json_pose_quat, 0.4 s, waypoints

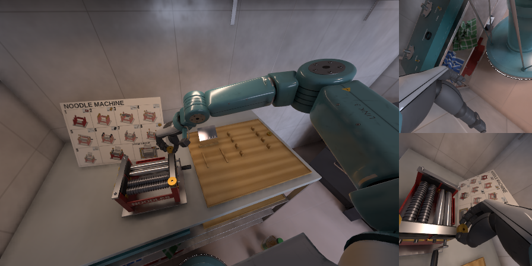R 492 -15 970, 0 -1 -100, 61 79 -1, 19, tips 15 31 124, 24 64 125, 6 66 125. L 25 336 610, -38 27 -89, -88 21 43, 96, tips 15 12 123, 21 -106 124, 4 -106 125. Base. Head -17 43. Camera 149 -25 1362, 69 -22 -69, -30 -95 0
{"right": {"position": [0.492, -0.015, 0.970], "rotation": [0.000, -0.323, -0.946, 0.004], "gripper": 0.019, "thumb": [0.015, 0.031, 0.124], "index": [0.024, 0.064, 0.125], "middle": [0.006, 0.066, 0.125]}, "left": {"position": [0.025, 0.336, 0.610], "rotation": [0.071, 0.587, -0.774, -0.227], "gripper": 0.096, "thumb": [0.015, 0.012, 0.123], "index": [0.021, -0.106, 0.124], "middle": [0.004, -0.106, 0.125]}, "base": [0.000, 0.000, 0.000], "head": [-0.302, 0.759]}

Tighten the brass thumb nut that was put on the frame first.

{"right": {"position": [0.492, -0.015, 0.971], "rotation": [0.002, -0.524, -0.852, 0.004], "gripper": 0.004, "thumb": [0.016, 0.042, 0.120], "index": [0.023, 0.058, 0.124], "middle": [0.006, 0.058, 0.123]}, "left": {"rotation": [0.069, 0.586, -0.776, -0.221]}}
